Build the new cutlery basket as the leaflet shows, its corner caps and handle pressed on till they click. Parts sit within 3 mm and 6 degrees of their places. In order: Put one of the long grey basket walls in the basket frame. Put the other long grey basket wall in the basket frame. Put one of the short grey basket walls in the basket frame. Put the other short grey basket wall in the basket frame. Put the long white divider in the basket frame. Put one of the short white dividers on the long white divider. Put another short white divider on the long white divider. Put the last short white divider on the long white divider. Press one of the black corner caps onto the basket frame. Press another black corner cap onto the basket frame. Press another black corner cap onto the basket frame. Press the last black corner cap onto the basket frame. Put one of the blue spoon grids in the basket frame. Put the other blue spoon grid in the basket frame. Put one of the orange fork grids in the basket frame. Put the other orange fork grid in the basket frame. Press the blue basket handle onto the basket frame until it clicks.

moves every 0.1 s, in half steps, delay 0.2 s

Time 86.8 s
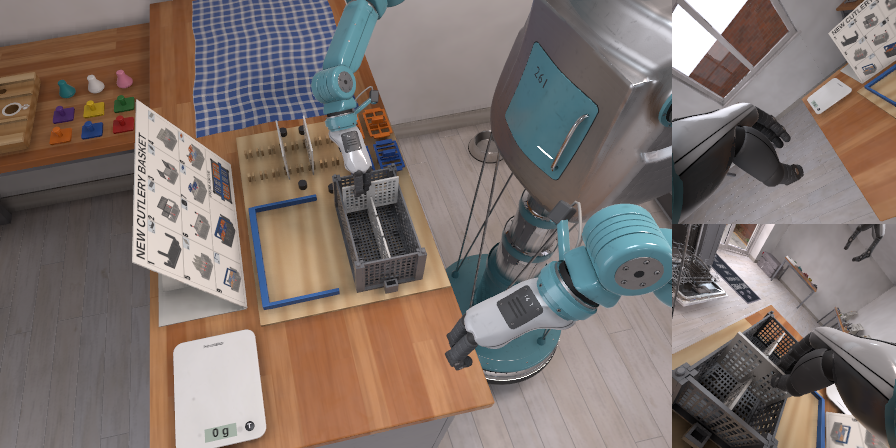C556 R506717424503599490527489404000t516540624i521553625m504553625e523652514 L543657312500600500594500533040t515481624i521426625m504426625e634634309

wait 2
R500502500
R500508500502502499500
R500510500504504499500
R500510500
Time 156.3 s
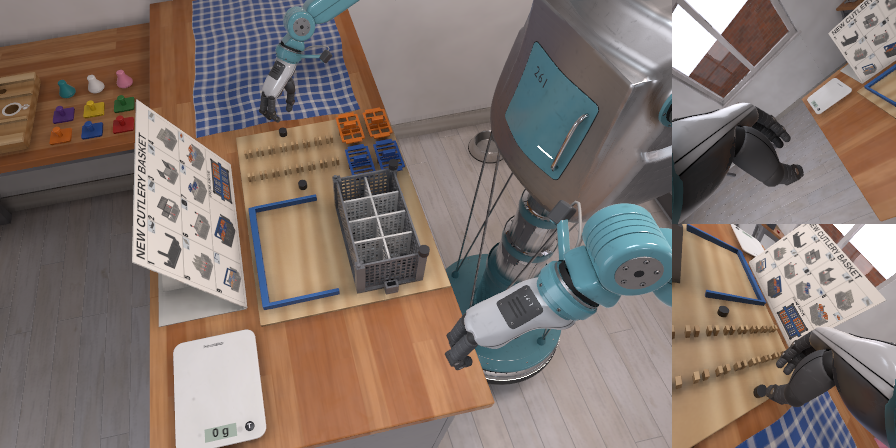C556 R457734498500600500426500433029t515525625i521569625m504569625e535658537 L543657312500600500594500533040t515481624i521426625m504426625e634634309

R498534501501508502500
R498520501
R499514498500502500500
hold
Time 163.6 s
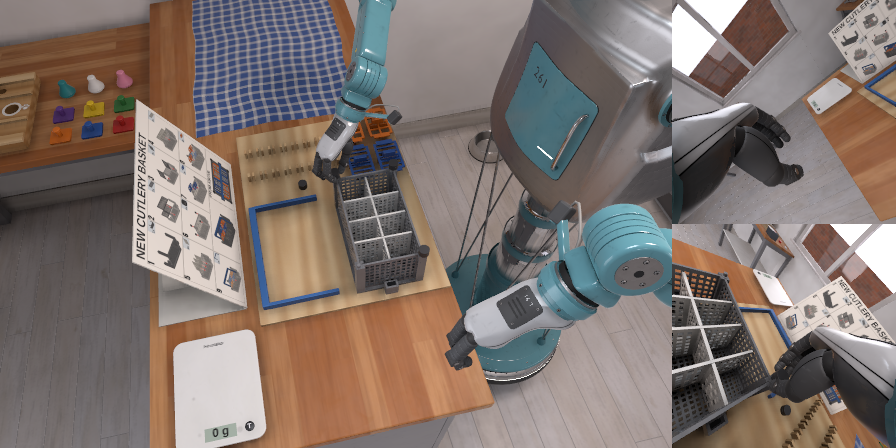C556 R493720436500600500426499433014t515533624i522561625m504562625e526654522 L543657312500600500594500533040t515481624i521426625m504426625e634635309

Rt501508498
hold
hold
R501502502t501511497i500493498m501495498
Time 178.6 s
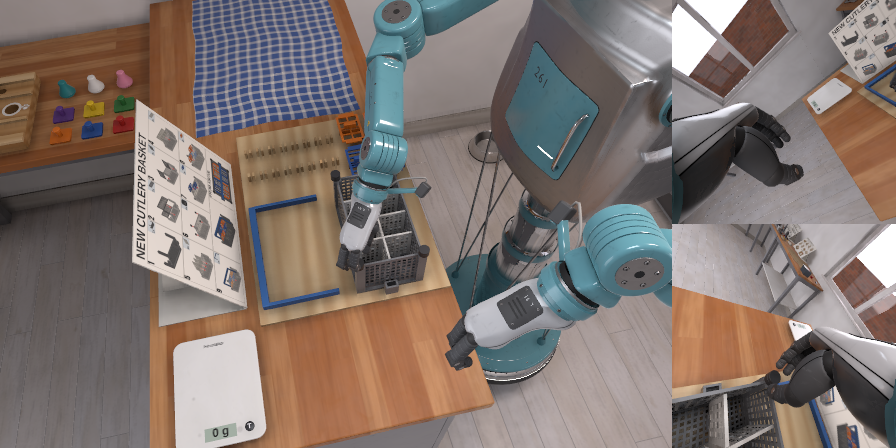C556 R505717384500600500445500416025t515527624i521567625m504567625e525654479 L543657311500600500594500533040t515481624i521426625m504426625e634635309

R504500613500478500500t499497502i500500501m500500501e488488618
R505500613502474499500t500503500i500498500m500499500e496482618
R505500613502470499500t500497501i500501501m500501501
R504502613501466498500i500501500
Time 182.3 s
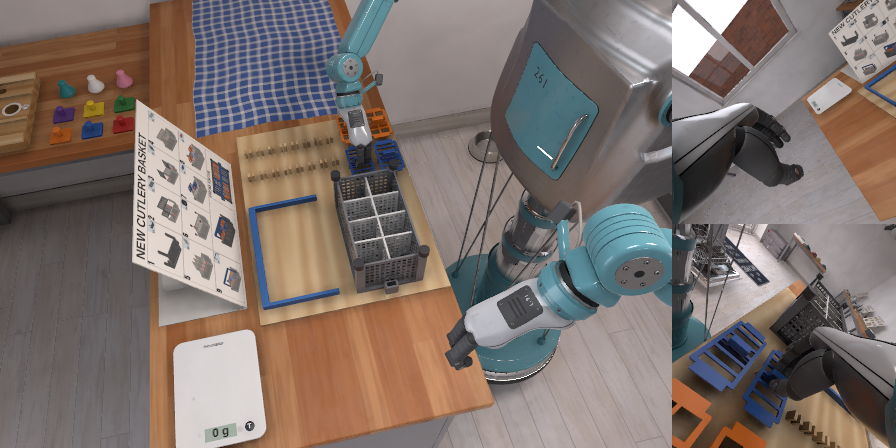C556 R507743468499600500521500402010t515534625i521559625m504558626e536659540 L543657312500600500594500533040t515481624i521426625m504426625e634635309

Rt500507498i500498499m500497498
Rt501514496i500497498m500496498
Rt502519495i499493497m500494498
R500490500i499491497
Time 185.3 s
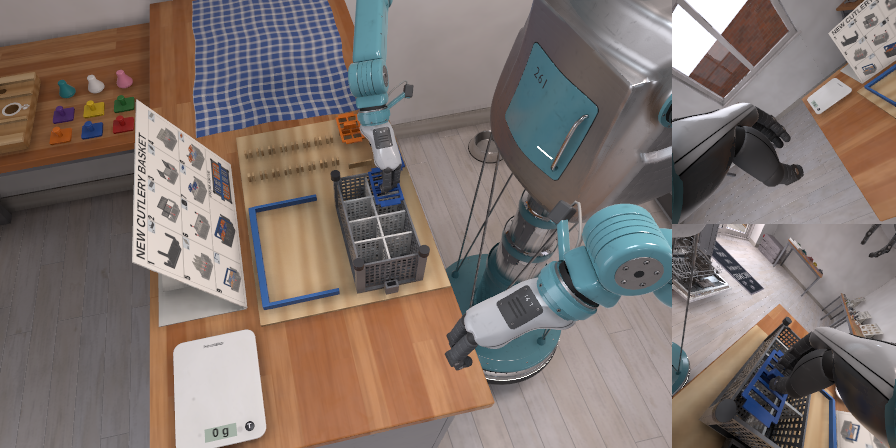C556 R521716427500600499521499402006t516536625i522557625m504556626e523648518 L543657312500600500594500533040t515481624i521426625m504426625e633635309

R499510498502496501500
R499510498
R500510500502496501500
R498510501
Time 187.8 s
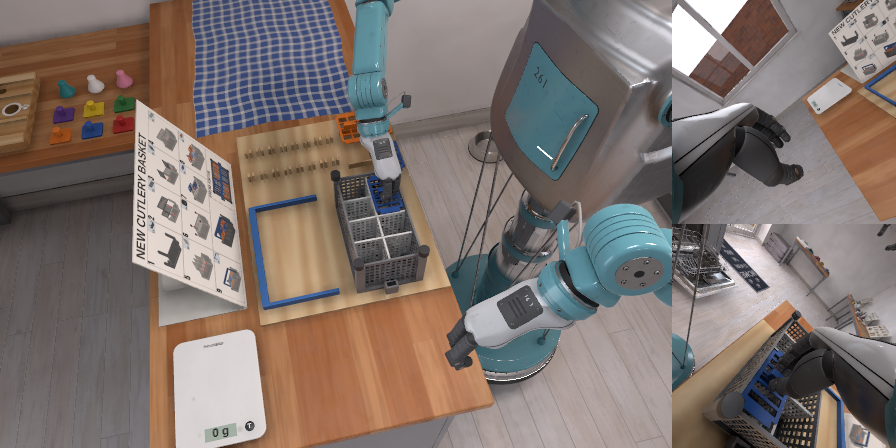C556 R520723427499600502524502403010t516533625i522559626m504558626e523652515 L543657312500600500594500533040t515481624i521426625m504426625e633635309

Rt500493499i500507499m500509499
Rt500495499i500506500m500509499
Ri500504500m500505499
Rm499500500
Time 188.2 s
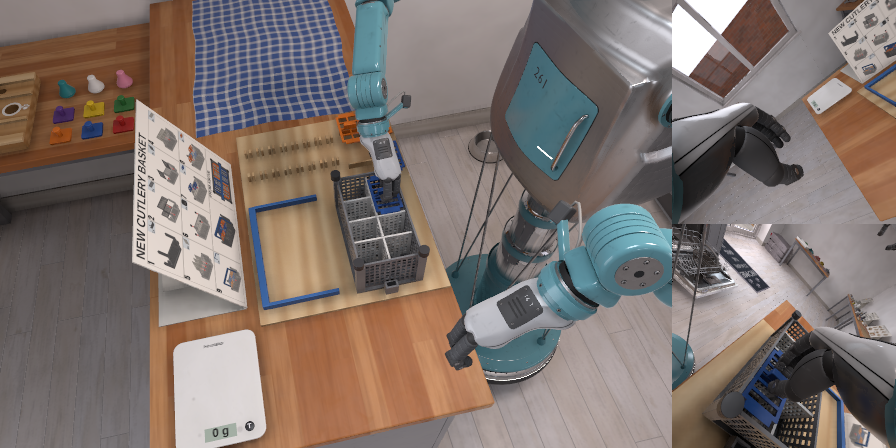C556 R520723427499600502524502403022t516528625i522564625m504566625e523652515 L543657312500600500594500533040t515481624i521426625m504426625e633635309

R500488500m500498500
R500470500
R502458520
R507458552t500501500
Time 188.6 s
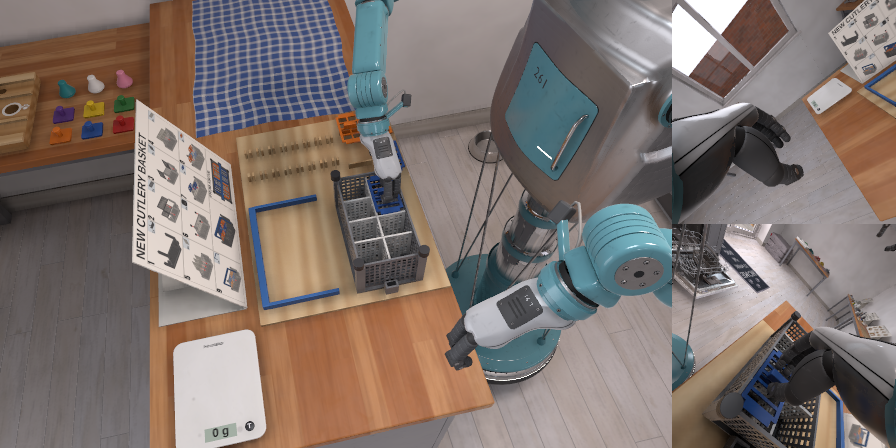C556 R520720427499600501524502403023t516528624i522566625m504566625e523650516 L543657312500600500594500533040t515481624i521426625m504426625e633635309

R509470583498502499500
R512484601
R515498608
R515506608501502498500e553484589
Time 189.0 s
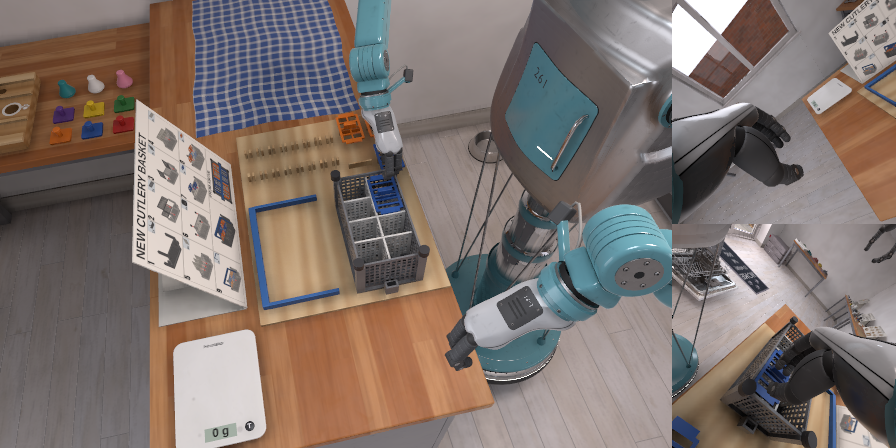C556 R522714442499600500523500403022t516529624i522566625m504565625e529647532 L543657312500600500594500533040t515481624i521426625m504426625e634635309

R513522602
R511542595499502498500
R510560576
R507572554
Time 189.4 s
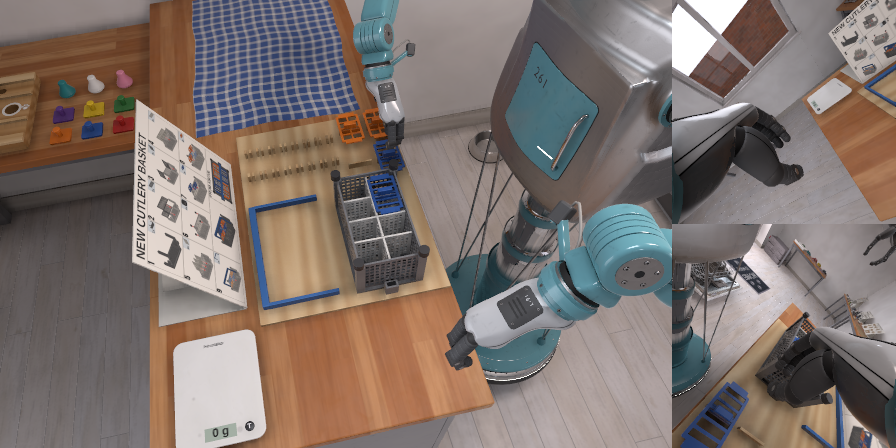C556 R525718464500600500522500402022t516529624i522566625m504565625e540646549 L543657311500600500594500533040t515481624i521426625m504426625e634635309

R504570530
R500558515500502500500
R500542506
R501530502
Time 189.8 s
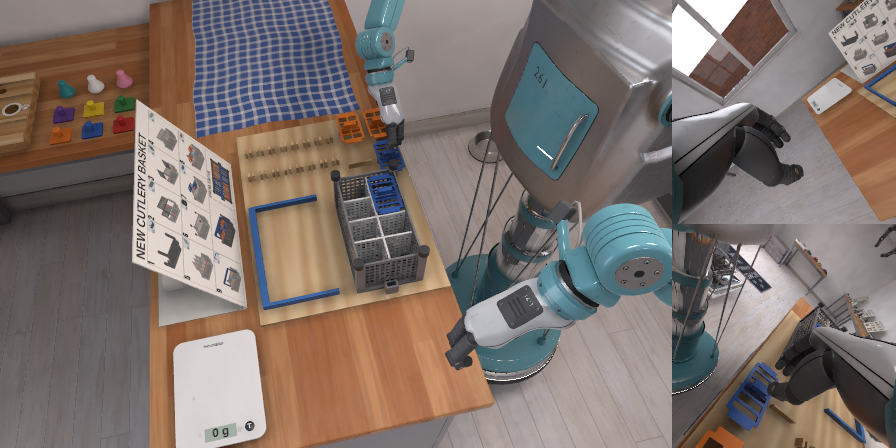C556 R526732472500600500521500402022t516529624i522566625m504565625e543650551 L543657311500600500594500533040t515481624i521426625m504426625e634635309

R500518500
R500510500
R500506500
hold
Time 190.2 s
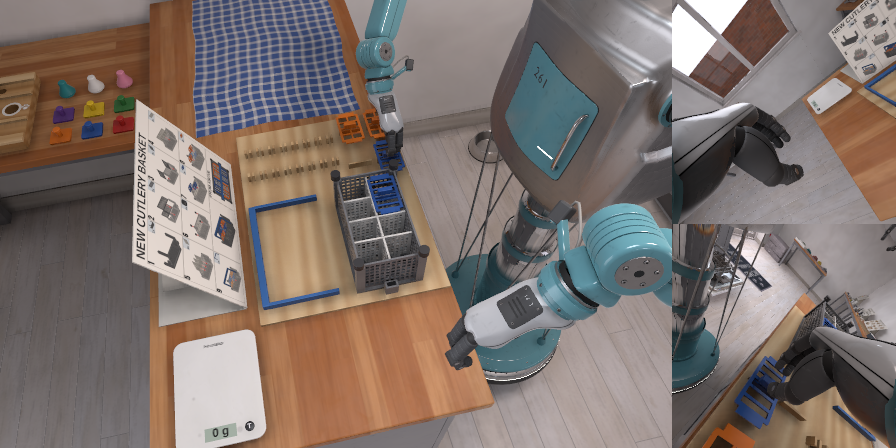C556 R526737472500600500521500402022t516529624i522566625m504565625e543652550 L543657312500600500594500533040t515481624i521426625m504426625e634635309

hold
R500502500
R500512500
R501522502
R501524502
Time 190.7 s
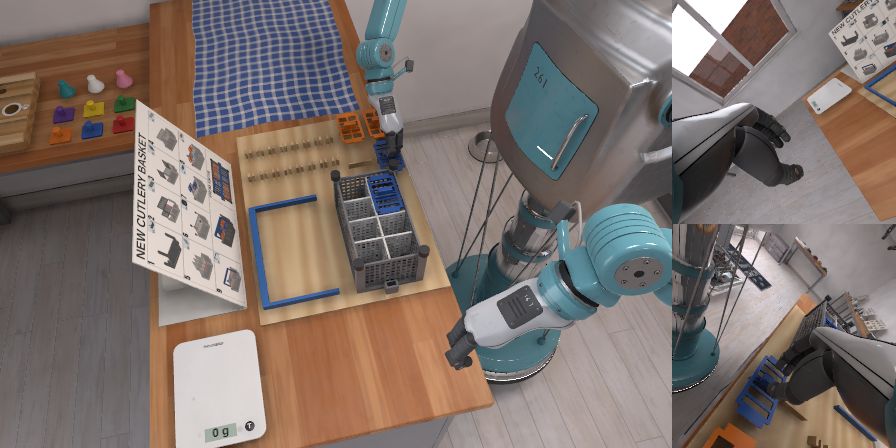C556 R526738472500600500521500402022t516529624i522566625m504565625e543652550 L543657312500600500594500533040t515481624i521426625m504426625e634635309

R500520500
R500514500
R500508500
R500504500
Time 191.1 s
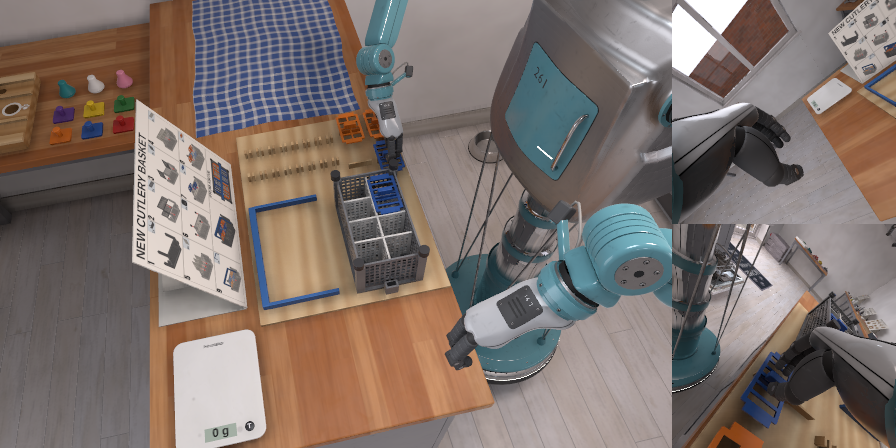C556 R526742472500600500521500402022t516529624i522566625m504565625e542655549 L543657312500600500594500533040t515481624i521426625m504426625e634635309

hold
hold
Rt499502500i500497500m500498500
Rt499504500i500495500m500496500
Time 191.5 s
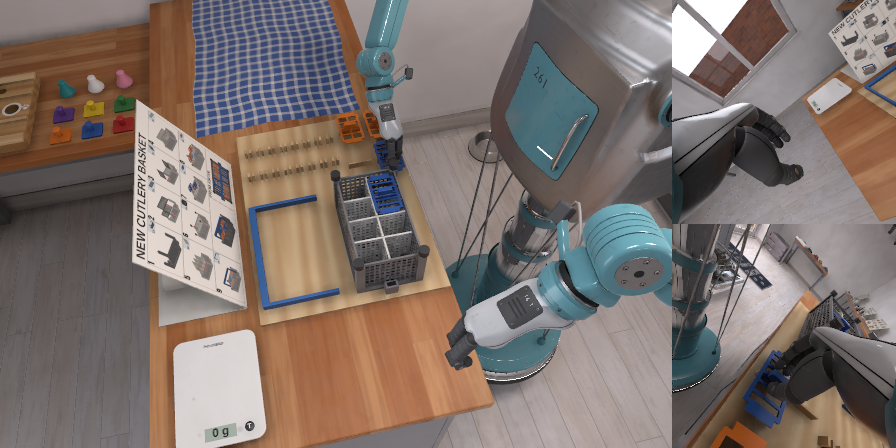C556 R526743472500600500521500402022t516529624i522566625m504565625e542655549 L543657312500600500594500533040t515481624i521426625m504426625e634635309

Rt500504500m500496500
Rt500504500i500495500m500496500
Rt500504500i500495500m500496500
Rt500504500i500495500m500496500
Rt500504500i499494500m500496500
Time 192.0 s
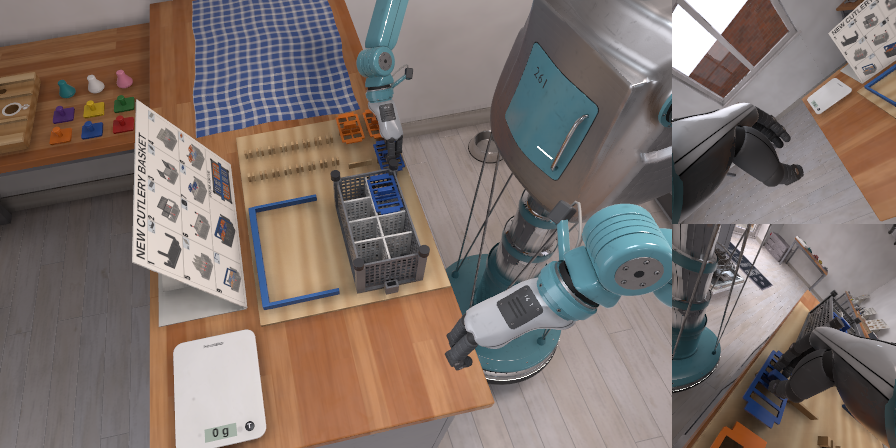C556 R526743472500600500521500402012t515533624i522560626m505560625e542655549 L543657312500600500594500533040t515481624i521426625m504426625e634635309

Rt500499500i499500500m500498500
Rt501506498i499496498m500499499
Rt501512496i500493497m500498499
R500498500t502516494i500490496m500497498
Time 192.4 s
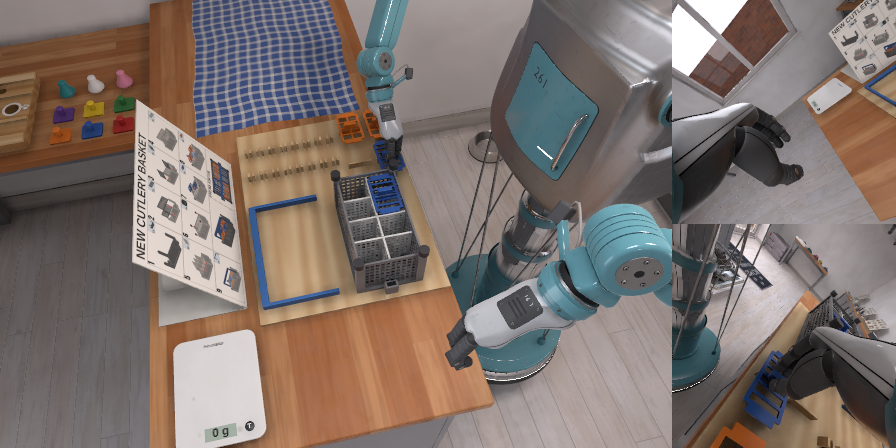C556 R526743472500600500521500402009t515533625i521557626m505558625e542655549 L543657311500600500594500533040t515481624i521426625m504426625e634635309

R500480500t501515495
R499458498i499490496m500496498e501474510
R498430494
R496408487m500495498
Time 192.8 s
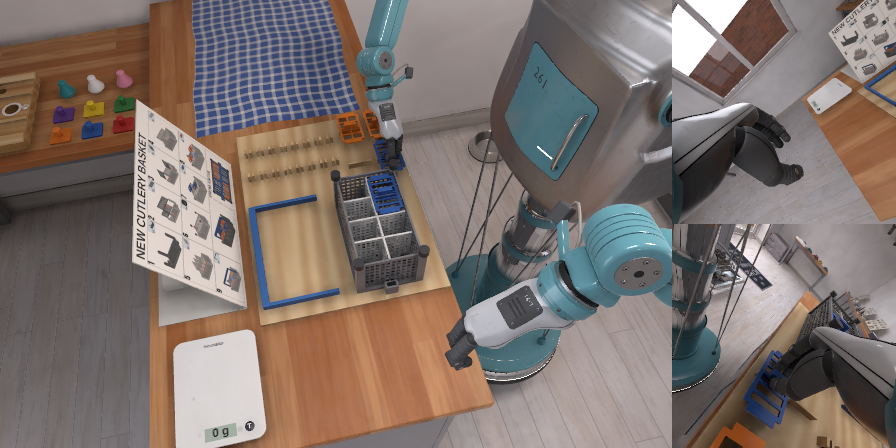C556 R526740472500600500521500402006t515536624i522557625m504558625e543652550 L543657312500600500594500533040t515481624i521426625m504426625e634635309

R494398473
R492400457
R488414437
R484428421
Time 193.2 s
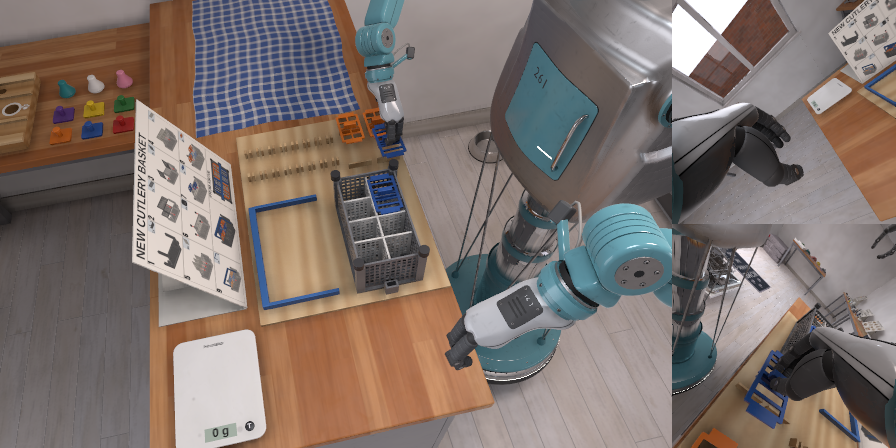C556 R525721468500600500521500402006t515536624i521556625m504558625e542646551 L543657312500600500594500533040t515481624i521426625m504426625e633635309

R481446406e443484431
R479460398e441488419
R479476392e445496410
R479488390e450502400
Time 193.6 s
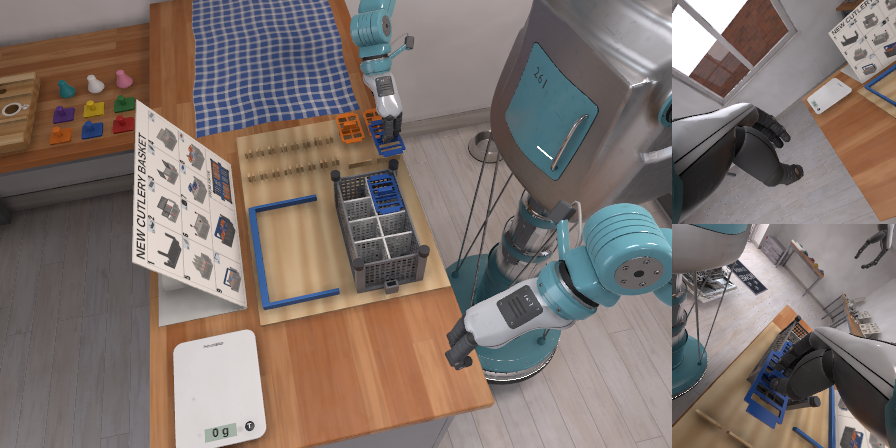C556 R522707450500600500521500402006t515536624i521556625m504558625e531643538 L543656312500600500594500533040t515481624i521426625m504426625e634634309

R479496390e458502398
R479502390e467506393
R479506390e476508396
R479512392
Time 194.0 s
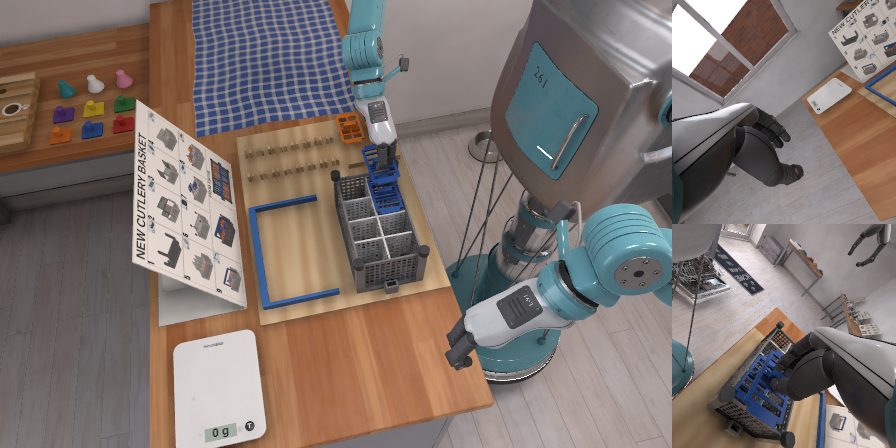C556 R517705427501600500521500402006t515536624i521556625m504558625e522643516 L543657312500600500594500533040t515481624i521426625m504426625e633635309

R480520402
R483526413
R488532435
R490534457
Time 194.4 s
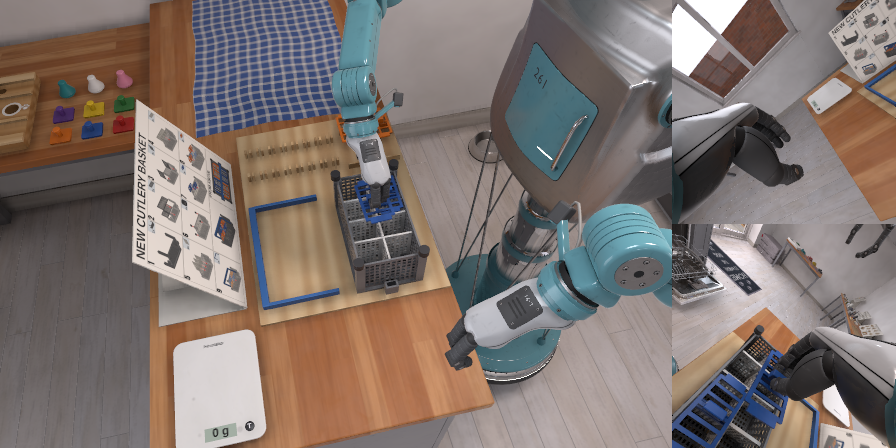C556 R513708405501600500521500402006t515536624i521556625m504558625e521647494 L543657311500600500594500533040t515481624i521426625m504426625e633635309

R494530479
R497524490
R498518499
R500510500
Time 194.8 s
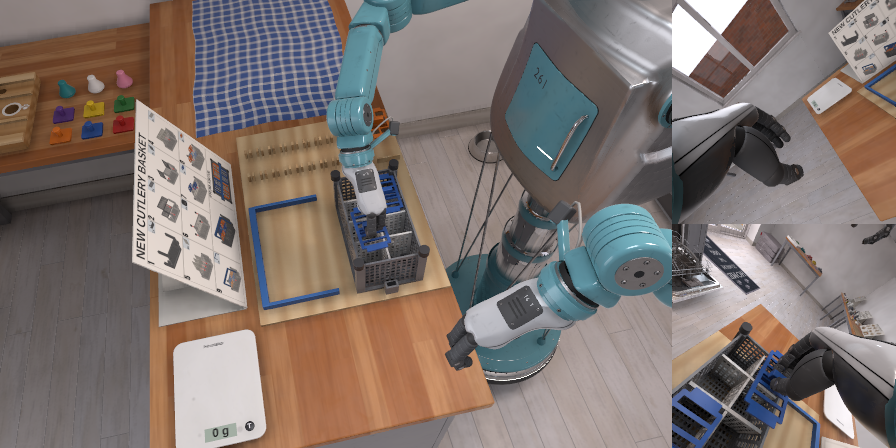C556 R512714397500600500521500402006t515536624i521556625m504558625e522651487 L543657311500600500594500533040t515481624i521426625m504426625e633635309

R500504500
R500502500
hold
hold
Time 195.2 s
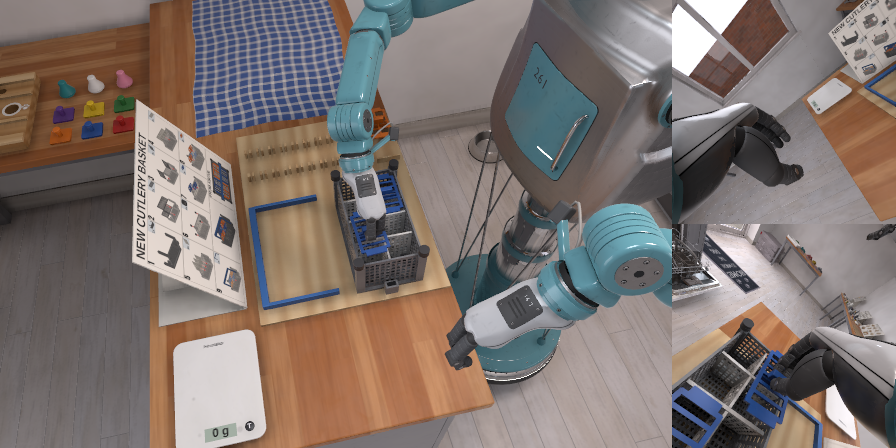C556 R511716397500600500521500402006t515536624i521556625m504558625e522652487 L543657312500600500594500533040t515481624i521426625m504426625e633635309

R500500500500502500500
R498504501
R498508501499504498500
R498512501497504497500
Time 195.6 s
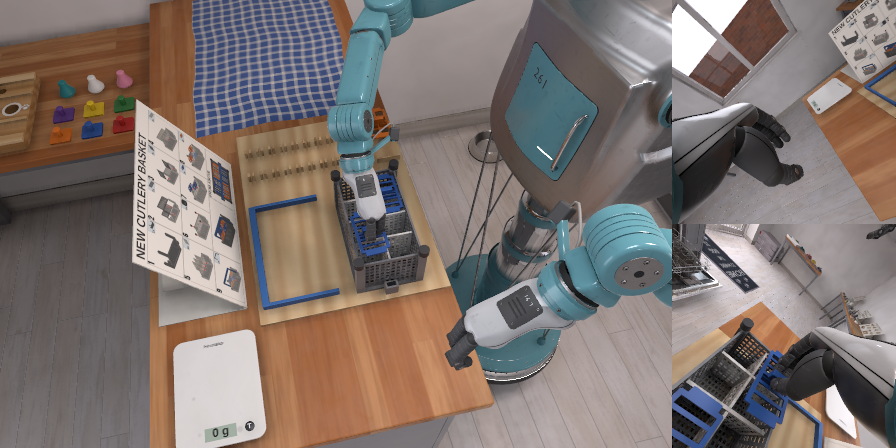C556 R511716397500600500520500402006t515536624i521556625m504558625e522652487 L543657312500600500594500533040t515481624i521426625m504426625e633635309

R498510501497504497500
R498510501499504498500
R498510501499506498500
R500512500e499498498
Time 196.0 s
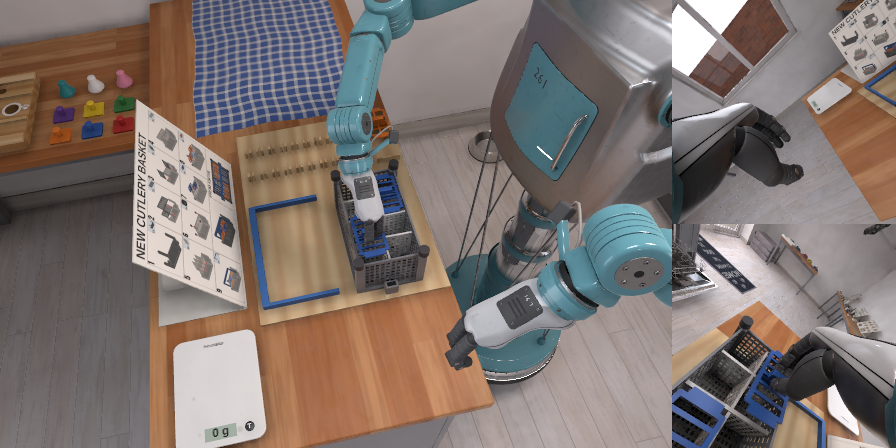C556 R511718397502600498517498401006t515536624i521556625m504558625e523654487 L543657312500600500594500533040t515481624i521426625m504426625e633635309

R500512500e501500498
R500510500
R500510500
R500510500
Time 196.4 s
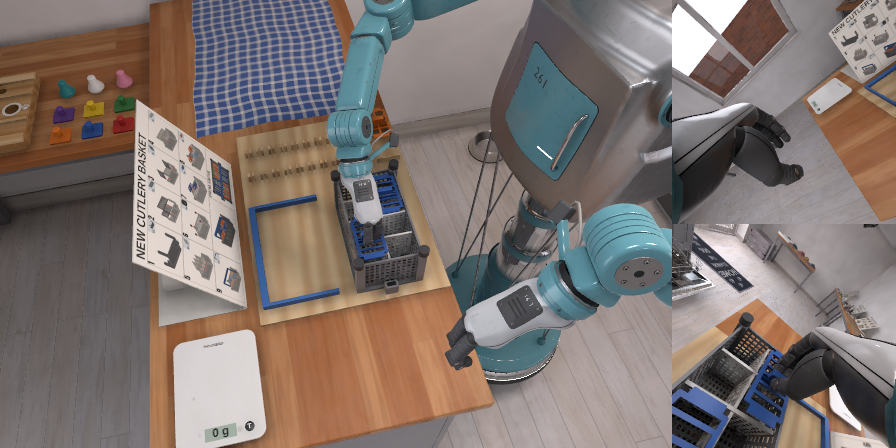C556 R511721397503600498515498401006t515536624i521556625m504558625e523655487 L543657312500600500594500533040t515481624i521426625m504426625e634635309

R500510500
R500510500
R500510500
R500508500
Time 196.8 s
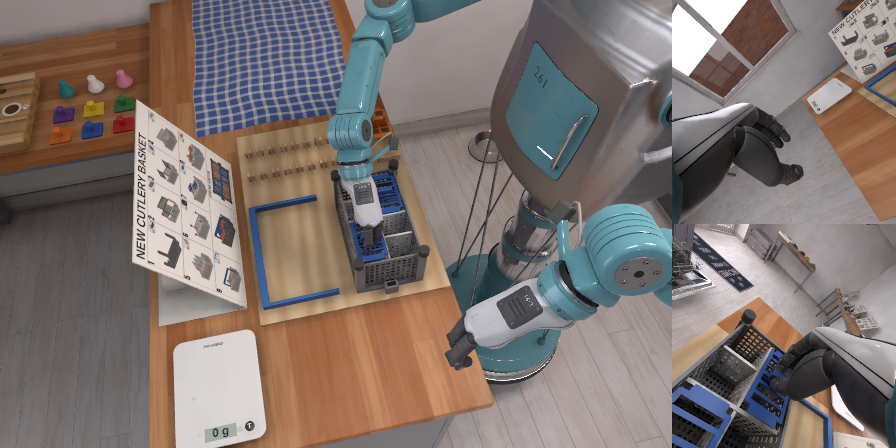C556 R511723397503600498515498401006t515536624i521556625m504558625e524656487 L543657312500600500594500533040t515481624i521426625m504426625e634635309

R500500500
hold
hold
hold
hold
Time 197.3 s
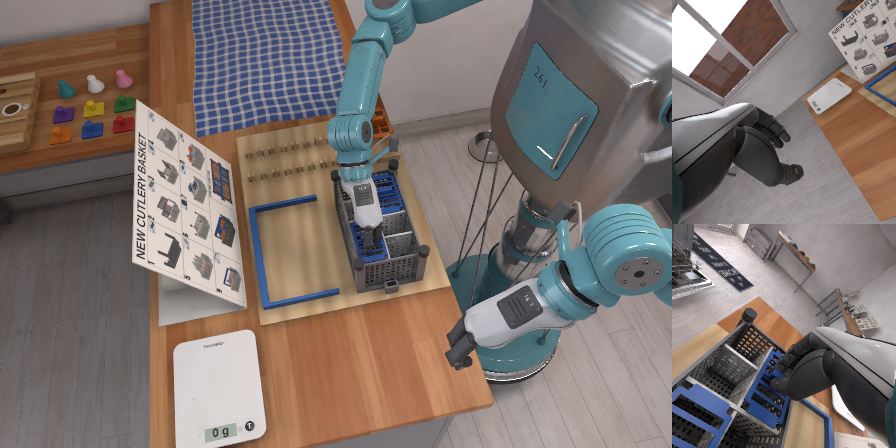C556 R511723397503600498515498401006t515536624i521556625m504558625e524656487 L543657312500600500594500533040t515481624i521426625m504426625e634635309

hold
Rt502512496i499491497
Rt501506499i500496499m500498499
Rt500499500i500501500m500501500
hold
Rt500499500i500502500m500502500
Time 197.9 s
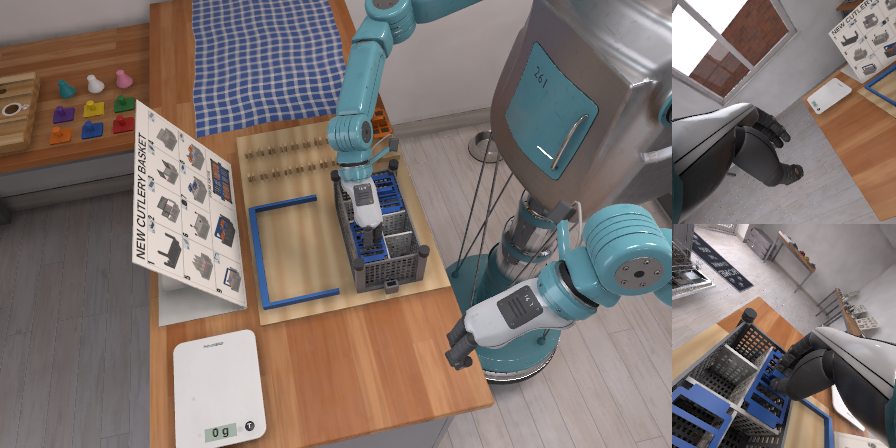C556 R511723397503600498515498401010t515534624i521558626m504559625e524656487 L543657312500600500594500533040t515481624i521426625m504426625e634635309

Rt500498500i500502500m500502500
Rt500496500i500504500m500504500
Rt500494500i500506500m500505500
hold
Rt501497500
Rt501498500
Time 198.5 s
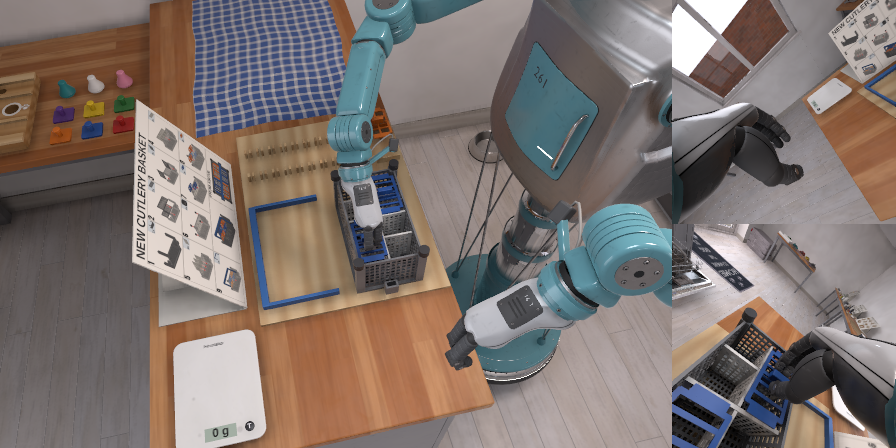C556 R511723397503600498515498401021t514528624i522564626m504565625e524657487 L543657312500600500594500533040t515481624i521426625m504426625e634635309

R500486500
R501468502t500499500
R497464526t500501500
R493476562
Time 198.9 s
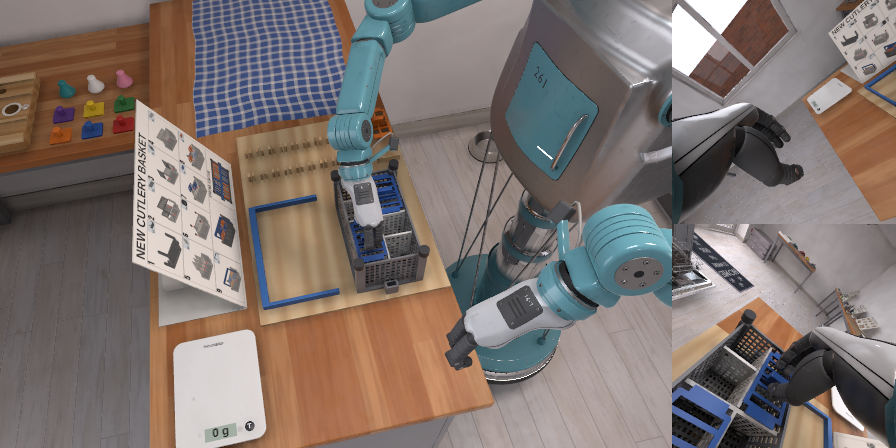C556 R511720397503600498515498401023t515527624i522565626m504565625e523655487 L543657311500600500594500533040t515481624i521426625m504426625e634635309

R491488592500498500500
R491496607e499488598
R490500611
R488500612502498499500
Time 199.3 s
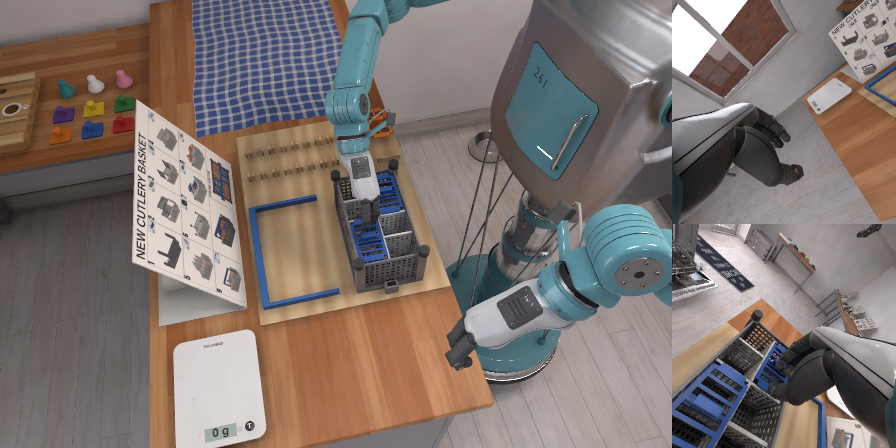C556 R509717417502600498516497401022t515528624i522565626m504565625e522652504 L543657312500600500594500533040t515481624i521426625m504426625e634635309

R490500611
R490500611502498499500
R490502611502498499500e533490586
R490502611e535486579
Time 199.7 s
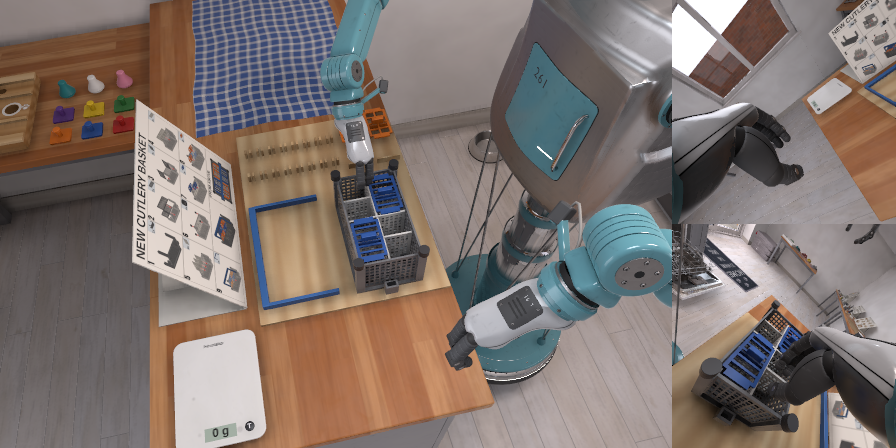C556 R507717437502600498517498401022t515528624i522565626m504565625e526651525 L543657312500600500594500533040t515481624i521426625m504426625e634635309

R490504611502498499500e538488572
R490506611502496499500
R488510610
R488514610500498500500
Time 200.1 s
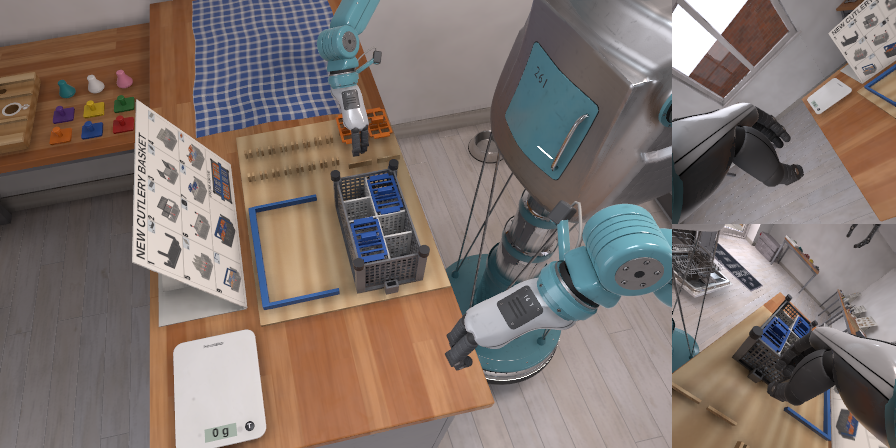C556 R505717461501600499519499402022t515528624i522565626m504565625e535649541 L543657312500600500594500533040t515481624i521426625m504426625e634635309

R490522609
R491530607502498501500
R491540592
R493550577
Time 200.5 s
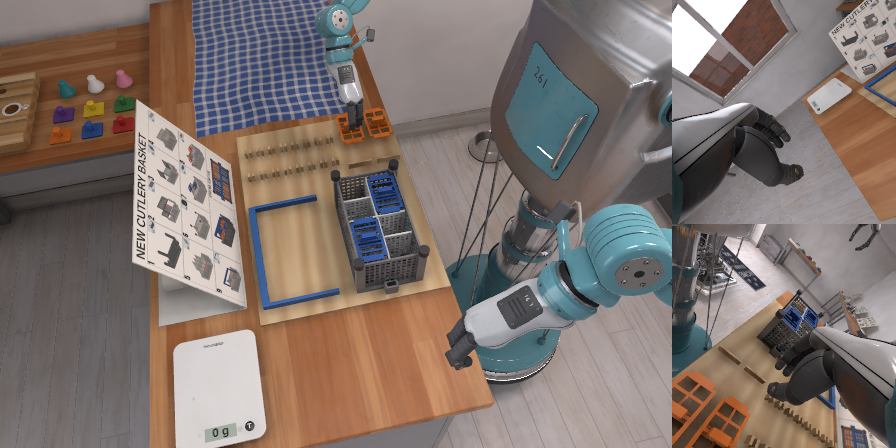C556 R502723487501600499520499402022t515528624i522565626m504565625e543649552 L543657312500600500594500533040t515481624i521426625m504426625e634635309

R495554554
R497552532e496514493
R498540515e493510491
R499528504e496510493
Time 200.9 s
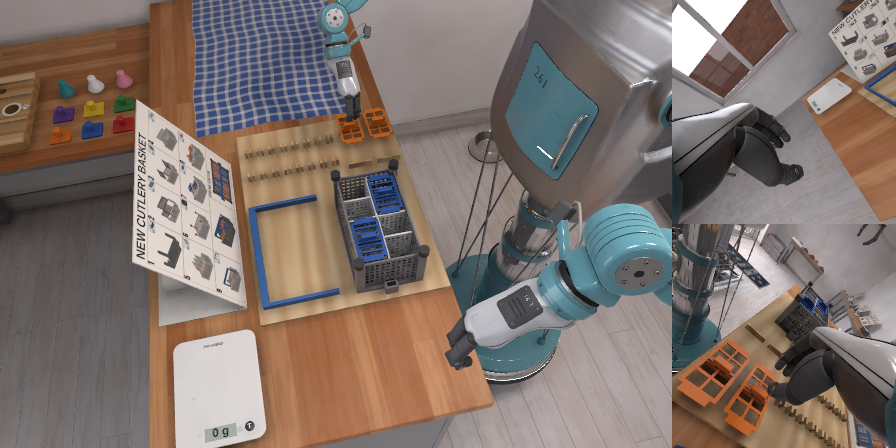C556 R502732497501600499520499402022t515528624i522565626m504565625e545651553 L543657312500600500594500533040t515481624i521426625m504426625e634634309

R501518502e496506495
R500510500
R500506500
hold
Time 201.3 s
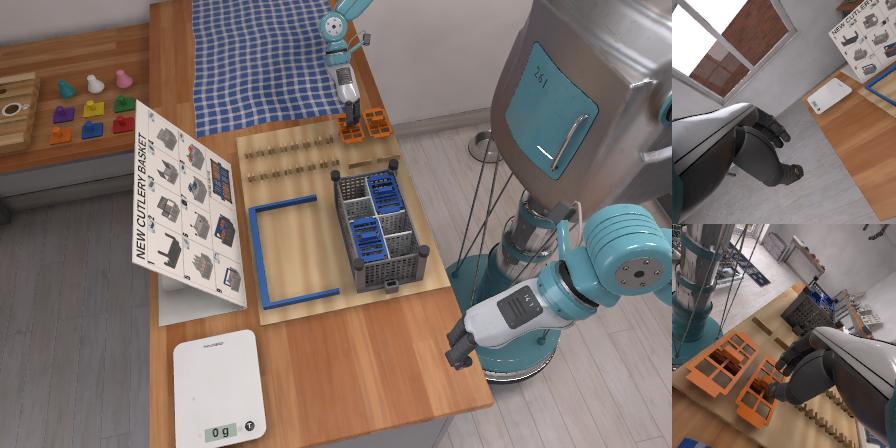C556 R501737497501600500520499402022t515528624i522565626m504565625e545653552 L543657312500600500594500533040t515481624i521426625m504426625e634634309

hold
R498512501
R498526501
R498528501
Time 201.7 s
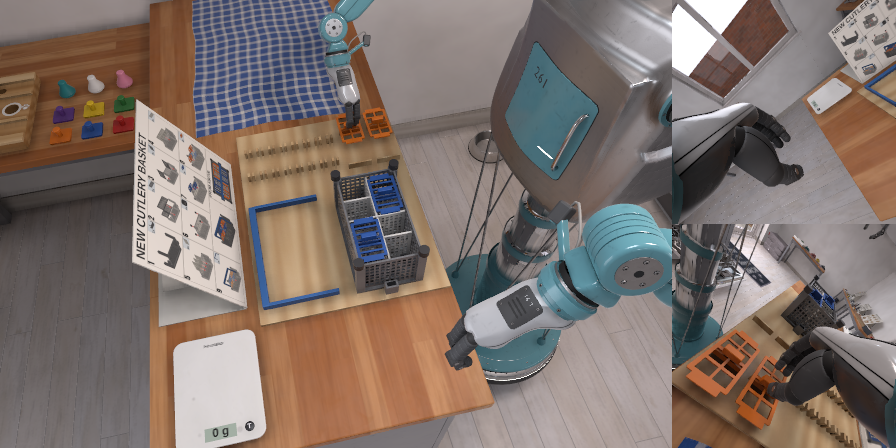C556 R501738497501600500520500402022t515528624i522565626m504565625e544653551 L543657312500600500594500533040t515481624i521426625m504426625e634634309

R498520501
R502514499
R502508501
R500504500
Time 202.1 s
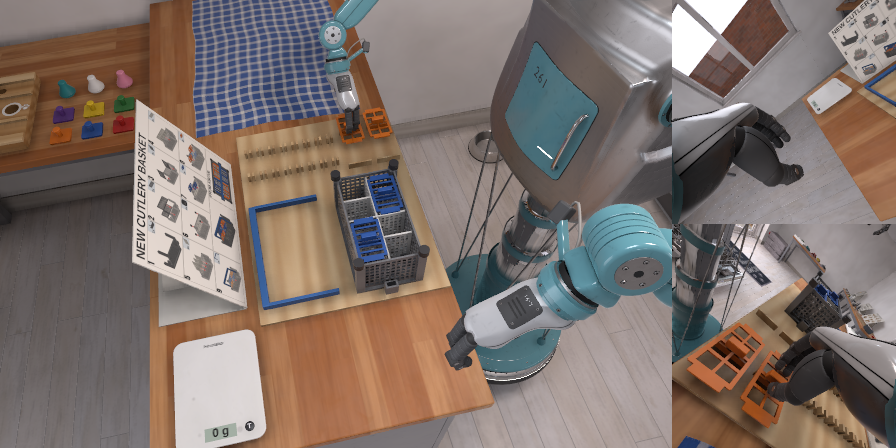C556 R501743497501600500520500402022t515528624i522565626m504565625e544656549 L543657312500600500594500533040t515481624i521426625m504426625e634634309

hold
hold
Rt500502500i500496500m500498500
Rt500505500i500494500m500496500
Ri500494500m500496500
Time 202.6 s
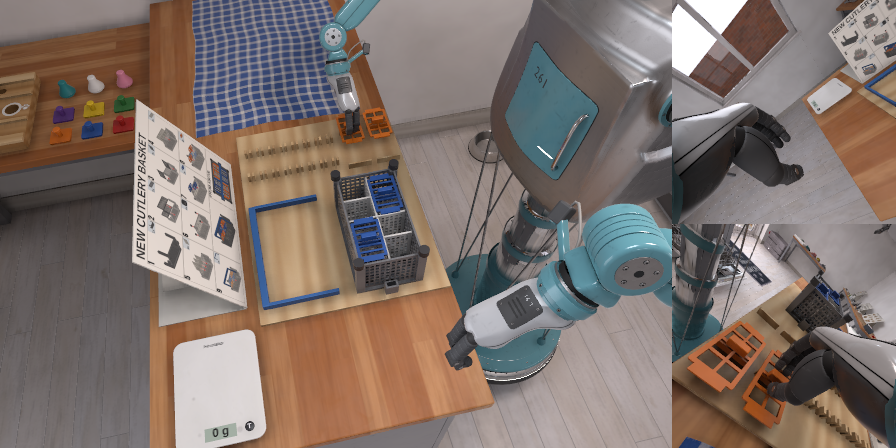C556 R501743497501600500520500402022t515528624i522565626m504565625e543656549 L543657312500600500594500533040t515481624i521426625m504426625e634634309

Rt500504500i500494499m500496500
Rt500504500i500494499m500496500
Rt500504500i500494500m500496500
Rt500499500i499500500m500495500
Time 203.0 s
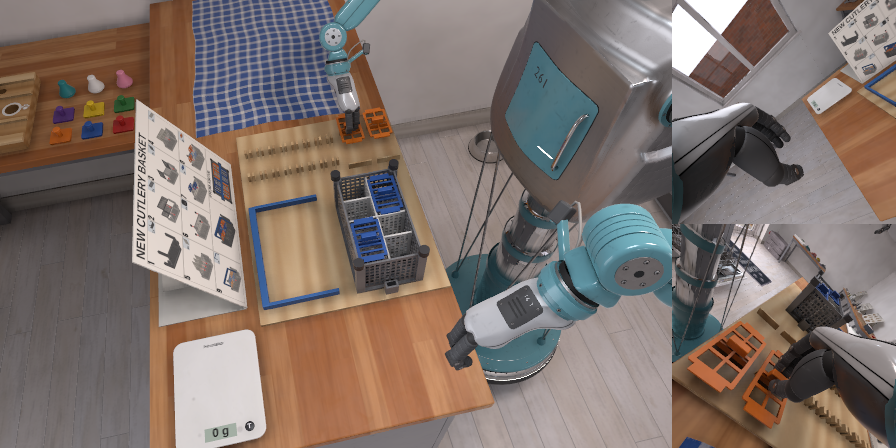C556 R501743497501600500520500402011t516533624i522558625m504560625e543656549 L543657312500600500594500533040t515481624i521426625m504426625e634634309

Rm500495500
Rt500505499i499496499m500500499
Rt500512497i500492498m500500499
Rt501517495i500489497m500498498
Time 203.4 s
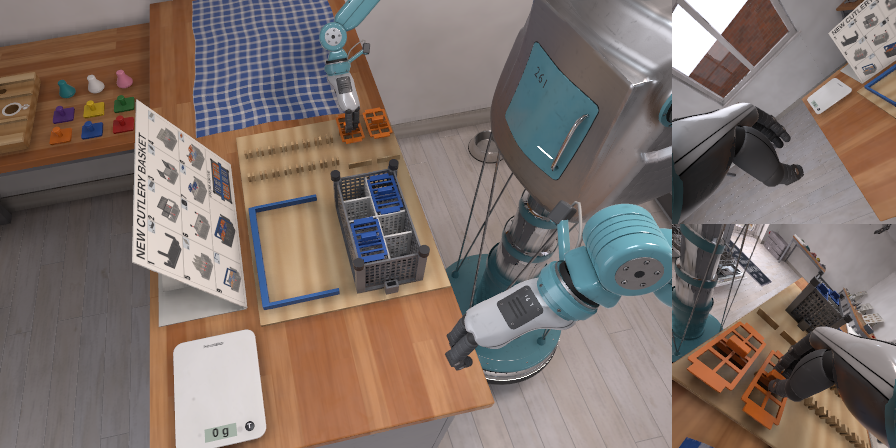C556 R501743497501600500520500402010t515532625i521557625m504556626e544656549 L543657311500600500594500533040t515481624i521426625m504426625e634634309

Rt501516495i499488496m500496498
R500498500
R500480500i499488495
R500456500
